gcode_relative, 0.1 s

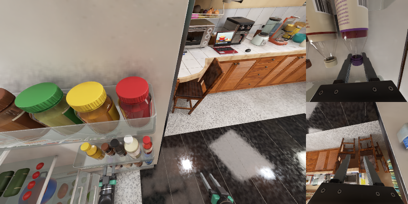R 209 -316 912, 68 -23 -70, 40 91 10, 42. L 480 183 892, 98 -19 -5, 19 98 0, 31. Base. Camera 272 -25 1610, 59 -20 -78, -32 -95 0

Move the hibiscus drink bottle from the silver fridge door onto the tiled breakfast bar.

T2 G91 G1 X0.1 Y-0.2 Z1.0 A0.0 B0.0 C0.0 S0.0
